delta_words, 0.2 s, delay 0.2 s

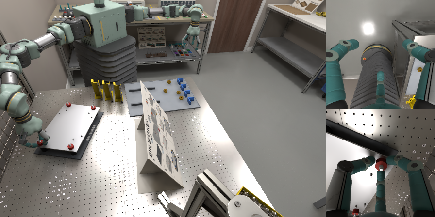R -507 694 481, 2 100 -1, -98 2 22, 27, tips 0 -21 147, 19 11 146, -18 11 147. L 248 588 1325, 1 100 0, 64 0 -77, 94, tips 0 55 146, 47 -27 147, -47 -27 147. Base. Camera 767, 4 69 72, 100 -6 0

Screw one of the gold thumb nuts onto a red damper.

R right 1 up 7 away 1 open 5t500497500i502501500m498501500 L right 0 close 1i501500500m500500499 B500500500
